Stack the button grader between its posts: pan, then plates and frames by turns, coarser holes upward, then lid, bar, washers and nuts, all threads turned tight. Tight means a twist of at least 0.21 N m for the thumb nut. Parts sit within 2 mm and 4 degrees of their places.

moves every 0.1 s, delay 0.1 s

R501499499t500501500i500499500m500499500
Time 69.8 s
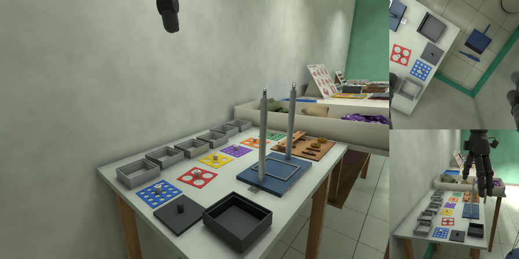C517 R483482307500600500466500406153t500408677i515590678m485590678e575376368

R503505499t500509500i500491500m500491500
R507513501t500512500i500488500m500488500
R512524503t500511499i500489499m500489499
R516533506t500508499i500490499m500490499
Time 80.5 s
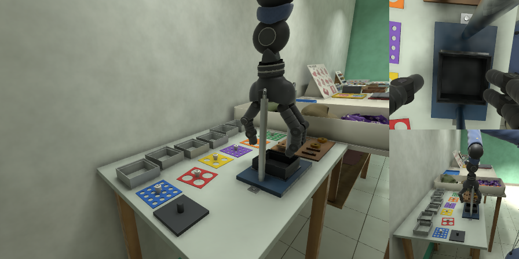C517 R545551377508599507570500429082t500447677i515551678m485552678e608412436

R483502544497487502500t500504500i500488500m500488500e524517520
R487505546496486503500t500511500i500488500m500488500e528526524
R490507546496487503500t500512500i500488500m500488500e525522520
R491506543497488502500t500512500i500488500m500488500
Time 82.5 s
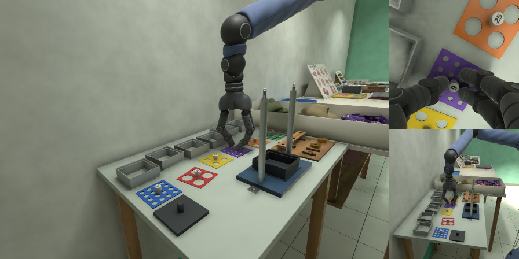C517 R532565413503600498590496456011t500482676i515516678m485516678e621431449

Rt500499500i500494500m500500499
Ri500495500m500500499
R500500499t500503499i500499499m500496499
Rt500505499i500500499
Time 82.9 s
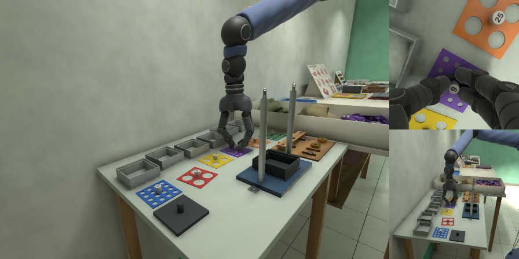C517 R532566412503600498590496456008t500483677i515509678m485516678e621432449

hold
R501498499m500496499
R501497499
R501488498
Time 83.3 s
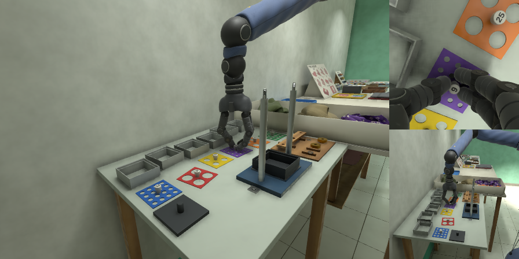C517 R532566412503600498590496456006t500484677i515509677m485515679e621432449

R501477495e503489499
R502470482500499500500e500486497
R504469467500498500500e495485494
R506475456501497500500
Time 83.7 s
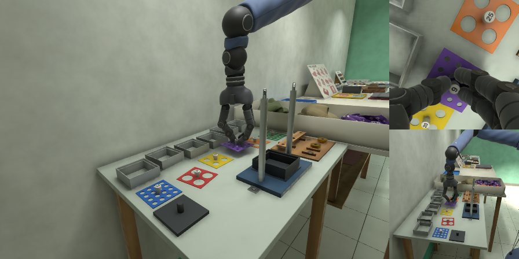C517 R533558409503600498590496457006t500485677i515509677m485515679e622427449

R509482451500496500500
R514488450500496500500
R520493451500497499500e490495494
R525499455499498499500e493498496
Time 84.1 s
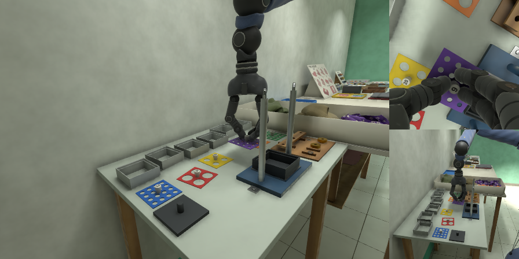C517 R537549389502600499592498462006t500485677i515509677m485515679e619422446

R527502461
R523503473
R517503483
R509501491
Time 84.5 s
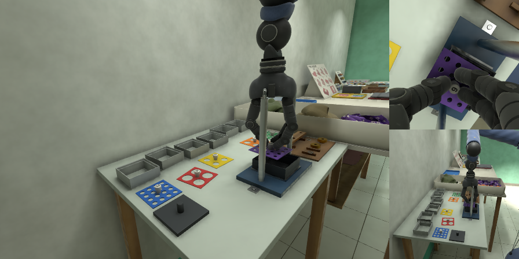C517 R549550373503600499593497463006t500485677i515509677m485515679e617422444

hold
hold
hold
R500506499500497500500
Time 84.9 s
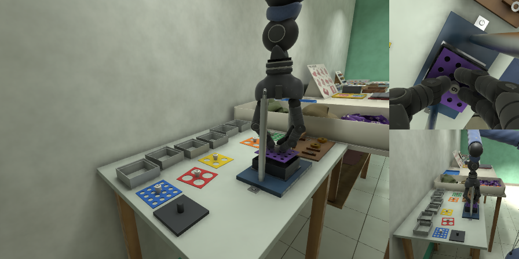C517 R551551371503600499593497463006t500485677i515509677m485515679e616422445

R499513499500496500500
R499514499
R500510499
R501504499
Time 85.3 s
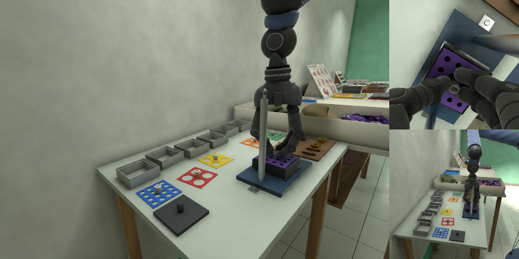C517 R550555371503600499594496467006t500485677i515509677m485515679e615425444

hold
hold
hold
R500500499t500502499m500496499
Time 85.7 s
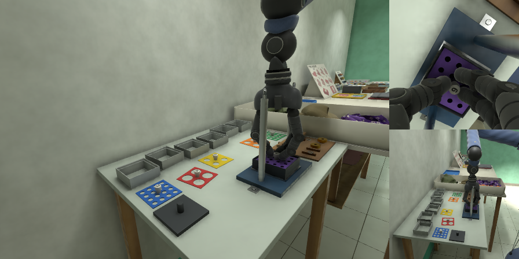C517 R551557371503600498594496467005t500485677i515509677m485515679e615426445

Rt500501500m500499500
Rt500499500i500501500m500501500
R501498499t500497500i500503500m500502500
R501490499t500496500i500504500m500503500e503493500
R499480499t500495500i500505500m500504500
R491478503t500489500i500514500m500510499
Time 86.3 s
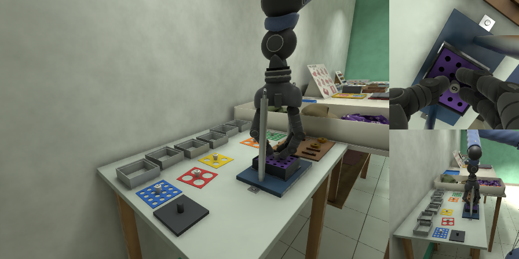C517 R550554371503600498594497466011t500482677i515512677m485518679e615425445

R482482509t500482500i500521501m500517499
R470487516t500477500i500527501m500523499
R464492523t500474500i500528501m500526500e491496494
R471495534501501500500t500474500i500528500m500527500
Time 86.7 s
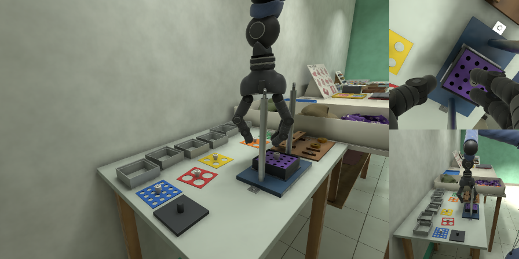C517 R540548377503600498594496467054t500461677i515536679m485538678e614421443

R483496544502502501500t500477499i500525499m500523499
R495499550502505501500m500515499
R502500553502508501500e522505512
R507501552503508500500i500503500e521504511
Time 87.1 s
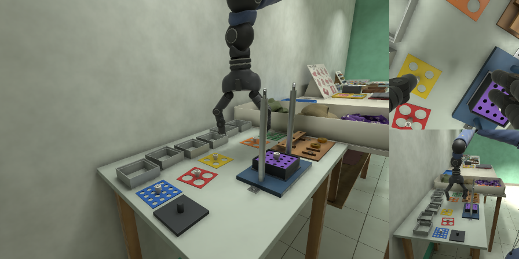C517 R533547397503600499592497461106t500435676i515563678m485563678e618421445

R509501550503508500500e520505510
R511502550503508500500e521506510
R513502551503508499500e521507510
R514502550503509499500e519507509
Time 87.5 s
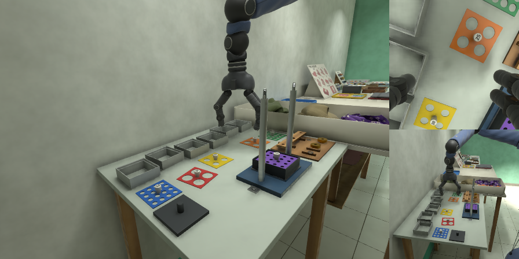C517 R536549420504600502587498450109t500434676i515565678m485565678e628422450

R514503550503509499500e517507508
R514503550503508499500e515508507
R514503550503508499500e513508506
R514504549503508499500e511507505
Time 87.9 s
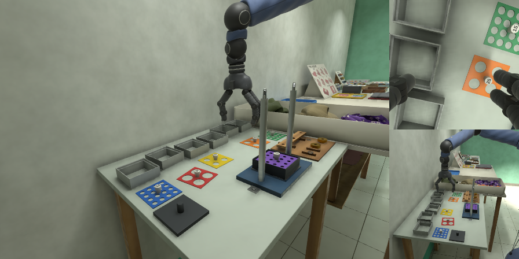C517 R541550444506600504579498439109t500434676i515565678m485565678e636425454

R513505549504508499500e508507504
R513506547503507499500e505508503
R512506543502506499500e503507502
R509504531502504500500
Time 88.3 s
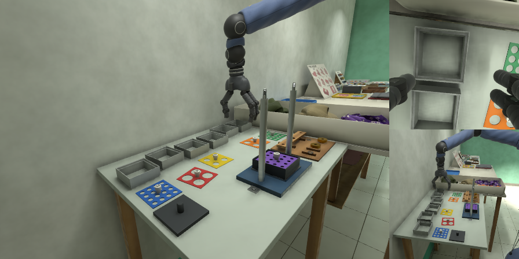C517 R546554466508599506572499430109t500434676i515565678m485565678e641427456

R506503520
R503500509
hold
hold
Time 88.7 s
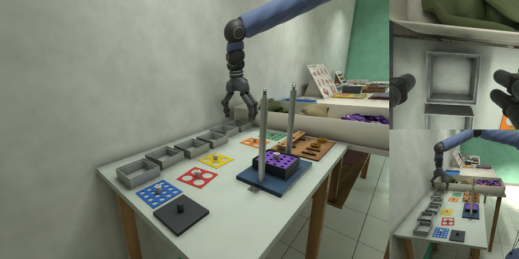C517 R548555475508599507570500429109t500434676i515565678m485565678e642429457

hold
R500504498t500507500i500496500m500495500
R500510497i500495500
R500514497i500495500m500494500
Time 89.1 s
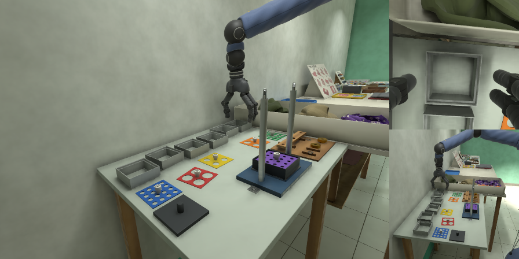C517 R548557474508599508570500429104t500437676i515563678m485563678e642429457

R500515498i500495500m500494500
R500514498i500495500m500494500
R501510498i500495500m500495500
R501505499t500502500i500495500m500495500
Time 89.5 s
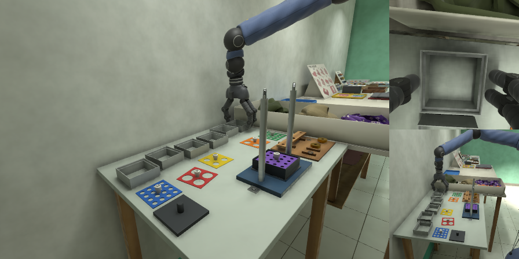C517 R548564474508599508570500429094t500440676i515557678m485556678e640432457

Rt500503500i500495500m500495500
Rt500504500i500495500m500495500
Rt500499500i500495500m500499500
Ri500495500
Rt500504500i500498500m500497500
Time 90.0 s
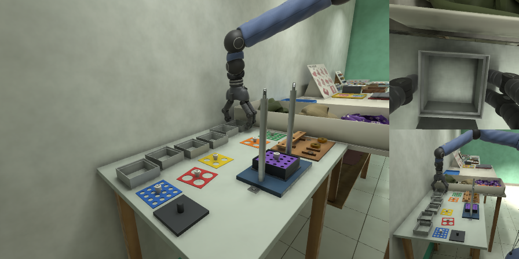C517 R548565474508599508570500429088t500442676i515552678m485552678e640433457

Rt500509500i500497500m500494500
Rt500513500i500495500m500492500
Rt500511500i500494500
Ri500492500m500492500
Rm500491500
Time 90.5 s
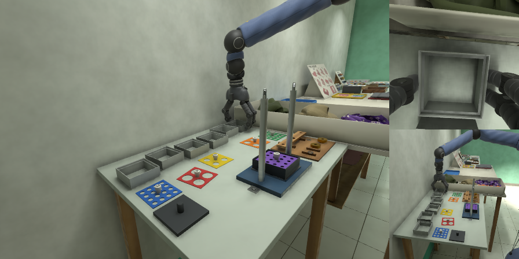C517 R548565474508599508570500429085t500443676i515551678m485551678e640433457

Ri500492499
R501498499
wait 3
R501487498
R504476497
R511471492e512488501
R516471485
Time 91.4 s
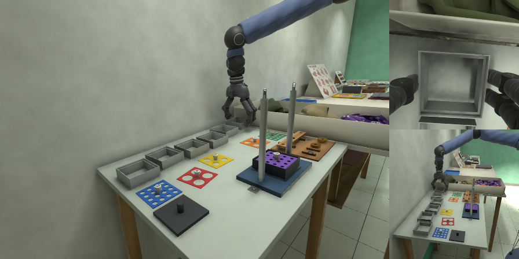C517 R548560474508599508570500429085t500443676i515551678m485551678e642431458

R511476473
R503482462
R493486453
R487488449500501499500e481493494
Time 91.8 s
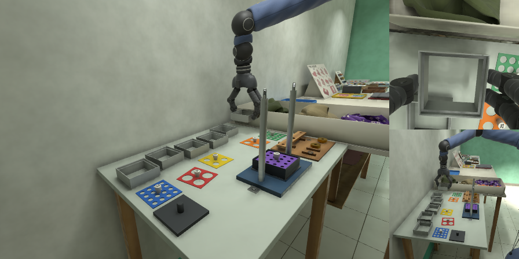C517 R553550463507599508570501429085t500443676i515551678m485551678e649427458

R484489447e475492492
R484490447e474492491
R483491447e473495491
R483491447499501500500e472495490
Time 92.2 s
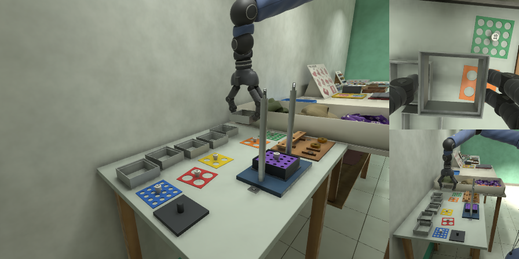C517 R547546440508599509569501428085t500443676i515551678m485551678e640423455

R483492448e471495489
R484493447e471495488
R487494446e471496487
R489493446499501500500e471494485
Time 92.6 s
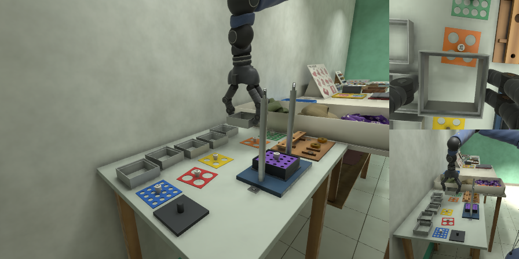C517 R541543417508599509569501427085t500443676i515551678m485551678e627419449

R493495446e471484481
R498497445e472483480
R507500446
R516504449
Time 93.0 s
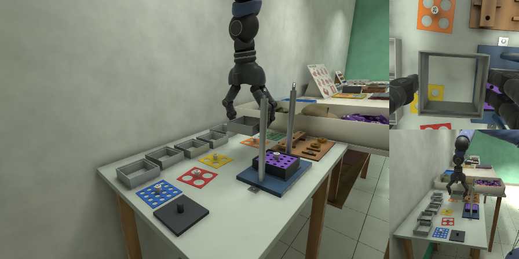C517 R538542393508599508568501427085t500443676i515551678m485551678e614412440

R523508454
R525509461e491507497
R520509471e493505497
R513508482
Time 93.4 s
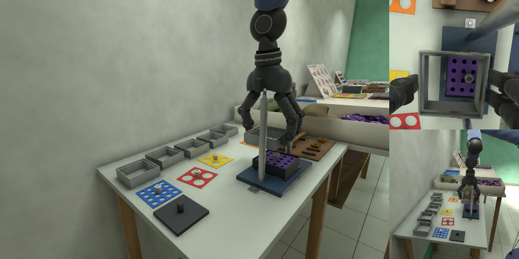C517 R547545373508599508568501427085t500443676i515551678m485551678e608414437

R507504491
R502500497
hold
hold
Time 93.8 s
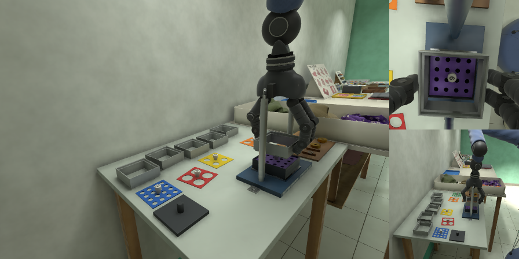C517 R551548369508599508568500427085t500443676i515551678m485551678e607415436

R500508499499500501500
R500517499498500501500
R501516500
R500510499
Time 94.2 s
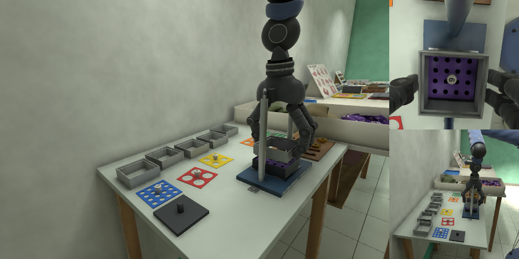C517 R551552369507600506568499427085t500443676i515551678m485551678e607418437

R500504498500500501500
hold
R501499499
hold
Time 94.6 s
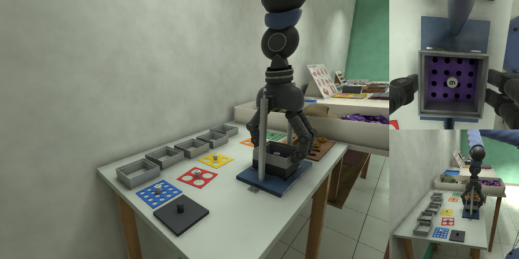C517 R551555369507600506568499427085t500443676i515551678m485551678e606420438

Rt500508500i500494500m500494499
R501500499t500503500i500498500m500498500
Rt500499500i500501500m500501500
Rt500498500i500502500m500502500
R501499499t500497500i500503500m500503500
R501491499t500496500i500504500m500504500
R500482499t500492500i500510500m500510500
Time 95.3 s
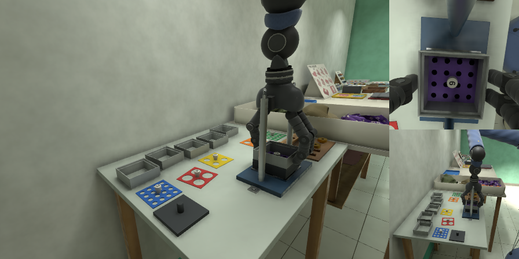C517 R551555369507600506568499427091t500440676i515554678m485554678e606420438

R500479499t500495500e508489501
R501482498e506491501
R501489498e504496501
hold
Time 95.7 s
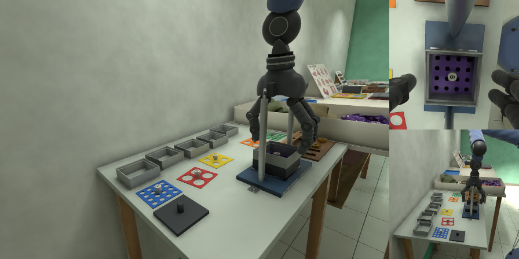C517 R551547369507600506568500427105t500435676i515562678m485562678e609416438

Ri500501500m500501500
hold
hold
hold
R494492504t500510500i500492500m500492500
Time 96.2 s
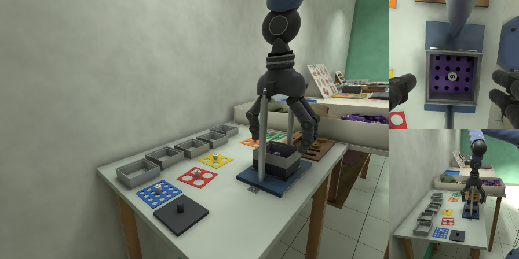C517 R551547369507600505568499427106t500435676i515563678m485563678e609415438

R487487512t500513500i500488500m500489500
R476488522i500488500m500489500
R466493529t500506500i500488500m500488500e497499498
R457498526500497501500t500503500i500488500m500488500e489501494
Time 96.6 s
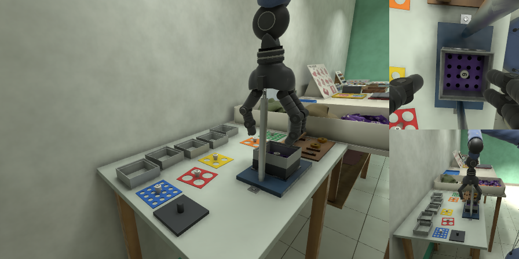C517 R545544374507600505568499427085t500446676i515553678m485554678e610414438

R452501516499493501500t500504500i500488500m500488500e480503489
R450504503499491501500t500511500i500488500m500488500e471505483
R449506492499490502500t500512500i500488500m500488500e466507479
R450507484499490502500t500512500i500488500m500488500e464509476
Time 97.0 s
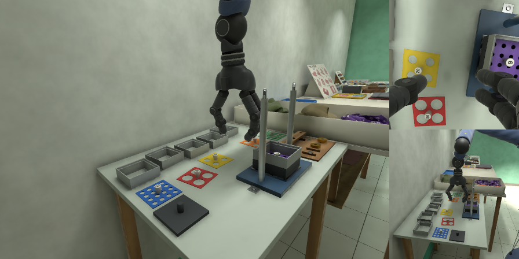C517 R524544382507600504574498433065t500452677i515539678m485540678e602414432

R451507479499490502500t500512500i500494500m500489500e462510473
R452509476499490502500t500512500i500495500m500494500e462511471
R452509474498490502500t500501500m500498500e463511469
R454510473498490502500t500503499i500493499m500495499
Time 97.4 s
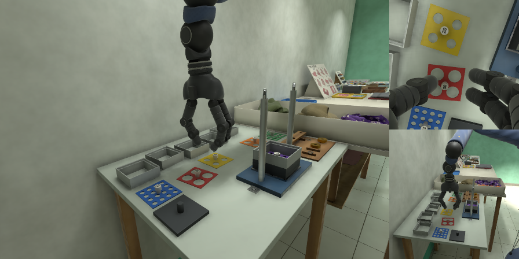C517 R502548373505600502583497445038t500468677i515529678m485527678e585417420

R455509473498490502500t500501500i500499500m500499500
R457509473499491502500t500506499i500498499m500497499
R460509474499492502500t500502500i500501500m500501500
R470506480499495501500i500499500m500499500
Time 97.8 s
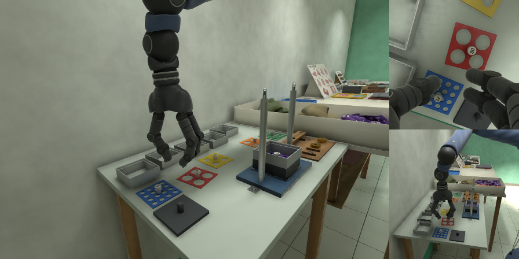C517 R482553362504600499591496458032t500471676i515525678m485525678e571423404

R481504486t500503499i500496499m500497499
R491501493t500500501i500500501m500500501
Rt500503500i500498500m500498500
Rt500500501i500502501m500503501
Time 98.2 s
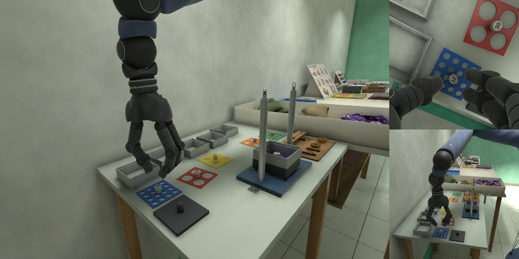C517 R472556356504600499592496462028t500473676i515523677m485523678e564426395

Rm500502500
hold
hold
R501499498
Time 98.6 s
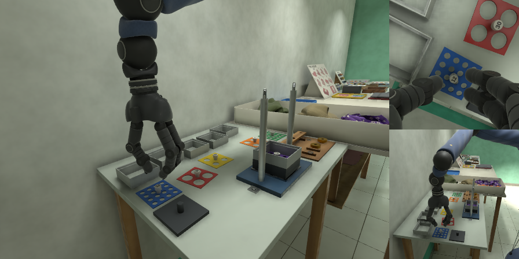C517 R472556355503600499592496462030t500473677i515525678m485525678e564426395

hold
hold
R500499499
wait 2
R501504498t500505500i500495500m500495500
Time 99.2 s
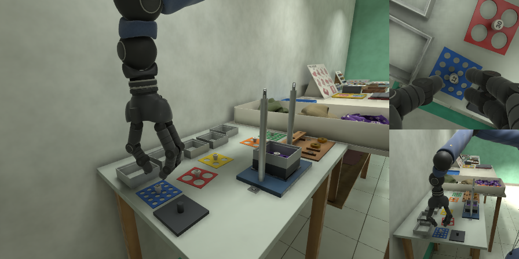C517 R472556355503600499592496462030t500473677i515525678m485525678e564426395

R501511498
R501515498t500505500i500494500m500495500
R501516499t500505500i500494500m500495500
R501514499t500505500i500495500m500495500e496510497
